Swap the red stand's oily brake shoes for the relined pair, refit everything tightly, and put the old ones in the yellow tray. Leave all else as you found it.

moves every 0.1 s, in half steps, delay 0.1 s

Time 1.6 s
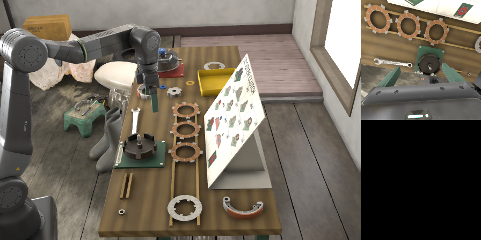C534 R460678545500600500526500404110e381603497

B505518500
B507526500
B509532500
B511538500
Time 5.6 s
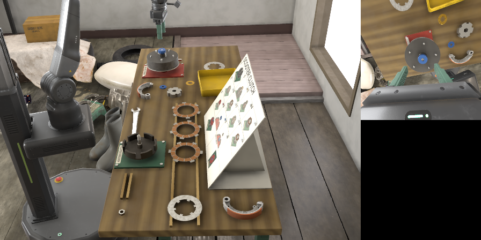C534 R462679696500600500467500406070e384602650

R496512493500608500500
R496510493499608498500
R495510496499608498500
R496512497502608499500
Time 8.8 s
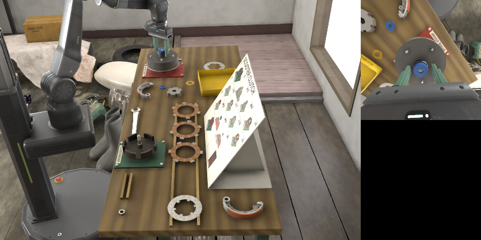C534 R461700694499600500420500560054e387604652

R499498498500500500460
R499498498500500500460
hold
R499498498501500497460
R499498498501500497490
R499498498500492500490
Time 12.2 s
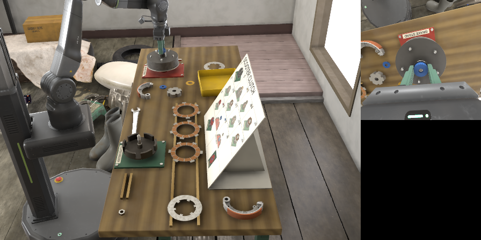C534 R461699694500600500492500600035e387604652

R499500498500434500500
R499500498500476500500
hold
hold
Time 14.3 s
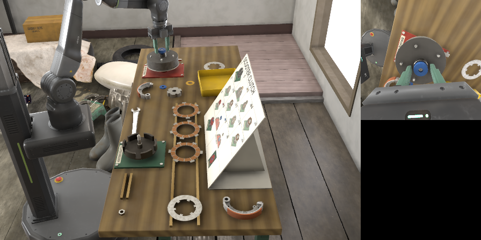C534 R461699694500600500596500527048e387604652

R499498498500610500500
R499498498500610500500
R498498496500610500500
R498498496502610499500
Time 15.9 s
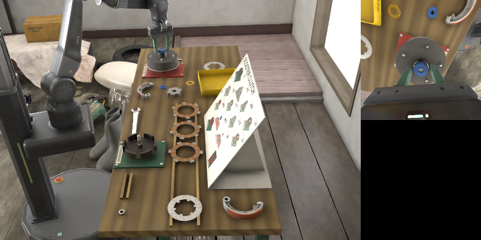C534 R461699694500600500403500474048e387604652

R497498499500610500500
R499498498500602500500
R499498498500564500500
R499500498500524500500
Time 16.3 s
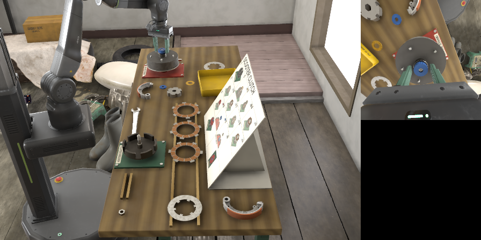C534 R461699694500600500417500556048e387604652

hold
hold
R498498496499500498460
R498498496500500500460
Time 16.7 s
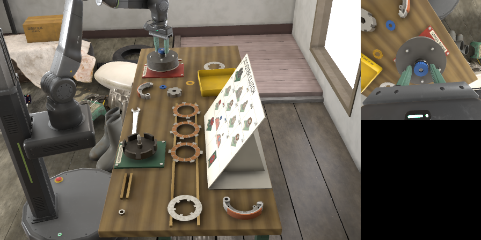C534 R461699694500600500420500560048e387604652

R497498499502498499460
hold
R497498499500500500460
R499498498500500500490
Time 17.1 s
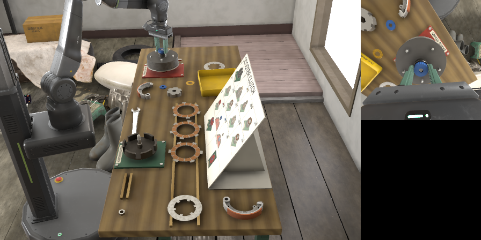C534 R461699694500600500419500559035e387604652

R499498498500492500490
R499498498500454500490
R499498498500412500500
R499498498500392500500
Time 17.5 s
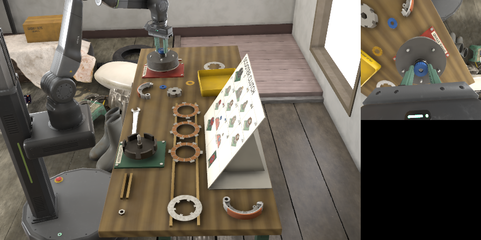C534 R461699694500600500408500539035e387604652

R499498498500388500500
R499498498500388500500
R499498498500388500500
R499498498500388500500
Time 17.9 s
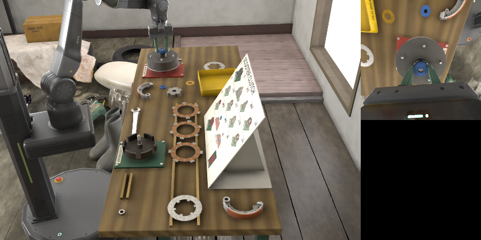C534 R461699694500600500409500459035e387604652

R499498498500386500500
R499498498500386500500
R499498498500388500500
R499498498500388500500
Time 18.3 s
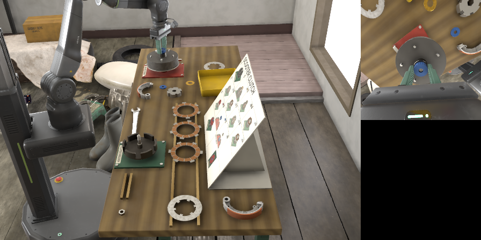C534 R461699694500600500459500409035e387604652

R499498498500386500500
R499498498500386500500
R499498498500388500500
R499498498500388500500
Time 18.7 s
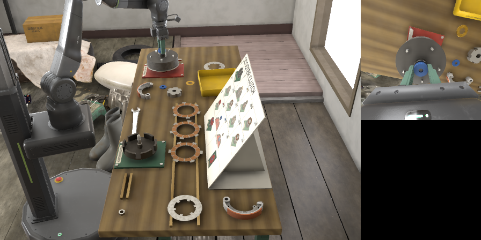C534 R461699694500600500540500408035e387604652

R499498498500388500500
R499498498500386500500
R499498498500386500500
R499498498500388500500
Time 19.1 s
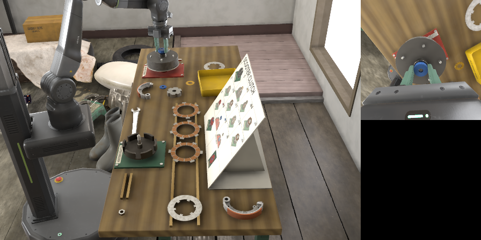C534 R461699694500600500595500468035e387604652

R499500498500388500500
R499500498500386500500
R499500498500386500500
R499500498500388500500
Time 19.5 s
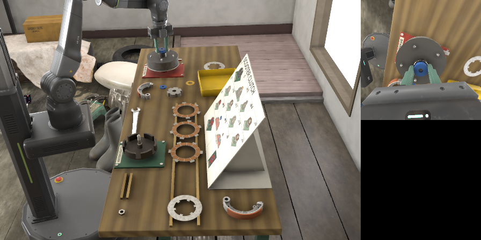C534 R461699694500600500582500558035e387604652

R499500498500388500500
R499500498500388500500
R499500498500386500500
R499500498500386500500
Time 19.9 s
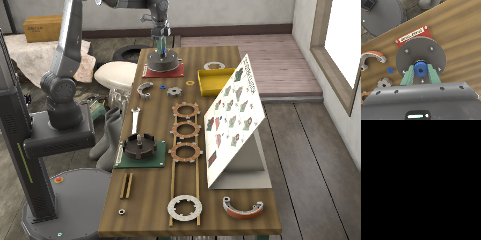C534 R461699694500600500513500599035e387604652

R499500498500396500500
R499500498500434500500
R499500498500474500500
hold
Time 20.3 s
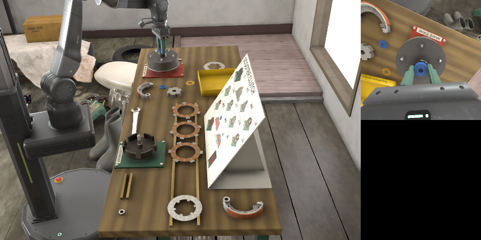C534 R461699694500600500454500589035e387604652

hold
R499500498500500500513
hold
hold
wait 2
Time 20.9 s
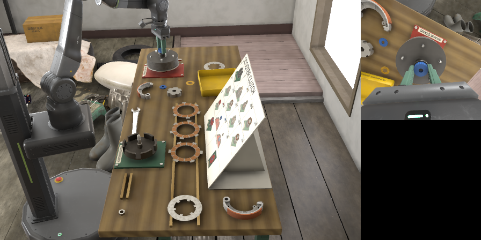C534 R461699694500600500453500588043e387604652

hold
R499498498500504500500
R497496499500516500500
R497496499500534500500
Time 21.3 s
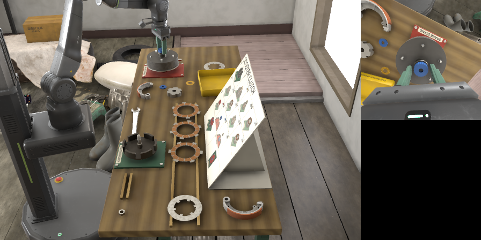C534 R461699694500600500458500591048e387604652

R496496497500566500500
R498498496500594500500
R499498498499606498500
R499498498499610498500
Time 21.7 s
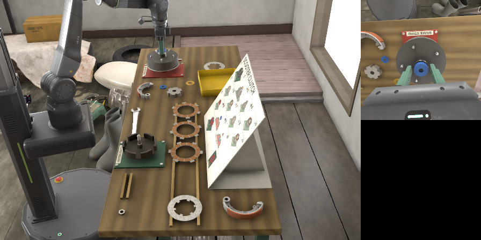C534 R461699694500600500518500598048e387604652

R497498499502610499500
R499498498502610499500
R499498498500610500500
R499500498500610500500
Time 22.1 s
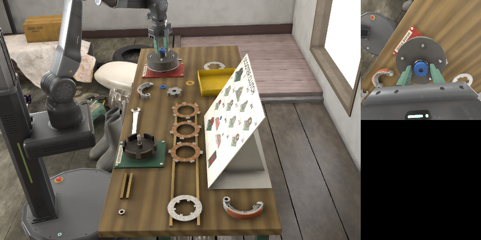C534 R461699694500600500578500563048e386604652

R499500498500610500500
R497498499500610500500
R497498499500610500500
R499498498500610500500
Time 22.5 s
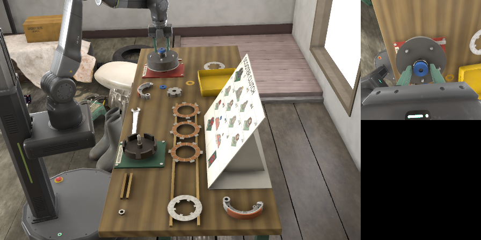C534 R461699694500600500597500477048e386604652

R498498496502610499500
R498498496502610499500
R497498499500610500500
R499500498500610500500
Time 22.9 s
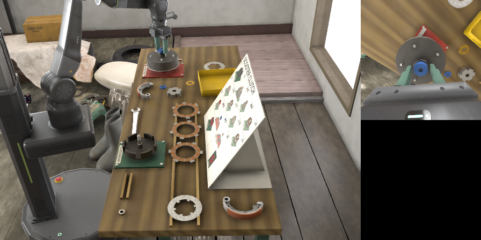C534 R461699694500600500550500413048e386604652

R499500498500610500500
R499498498500610500500
R497498499500610500500
R497498499502610499500
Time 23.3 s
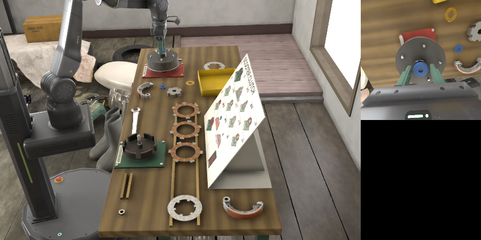C534 R461699694500600499471499404048e387604652

R499498498502610499500
R499498498500610500500
R499498498500610500500
R497498499500610500500
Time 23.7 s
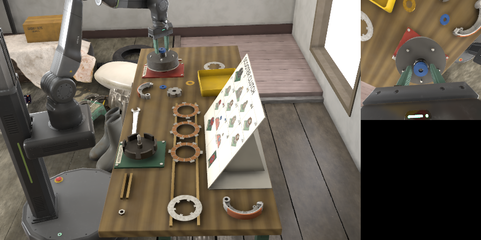C534 R461699694500600500416500446048e387604652

R498498496502610499500
R499498498502610499500
R499498498500610500500
R497498499500602500500
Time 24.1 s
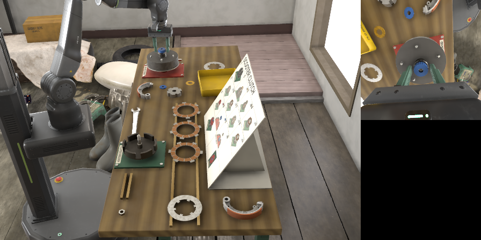C534 R461699694500600500406500534048e387604652

R497498499500564500500
R499498498500524500500
R499500498
hold
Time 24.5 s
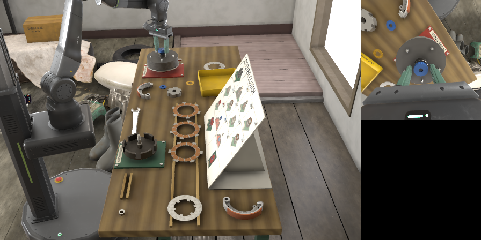C534 R461699694500600500420500559048e387604652

R496498497500500500460
R499498498500500500460
R499498498500500500460
hold
R497498499502500499460
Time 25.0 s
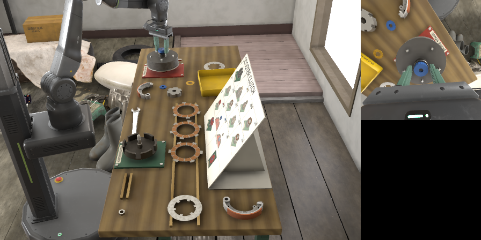C534 R461699694500600500420500560036e387604652

R499498498502500499490
R499498498500496500490
R498494496499484498490
R496490497499466498500
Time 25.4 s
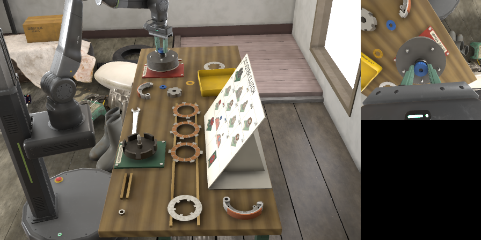C534 R461699694500600500417500555034e386604652

R496490497500434500500
R496490497500406500500
R498490496500392500500
R498490496500388500500
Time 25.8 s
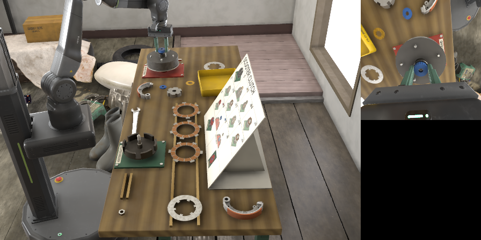C534 R461699694500600500400500498034e386604652

R498490496500388500500
R496490497500390500500
R497490499500390500500
R496490497500388500500
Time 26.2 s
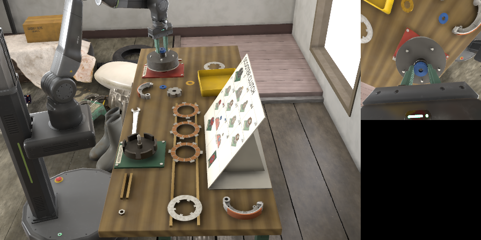C534 R461699694500600500433500426034e386604652

R498490496500388500500
R498490496500390500500
R498490496500390500500
R496490497500388500500
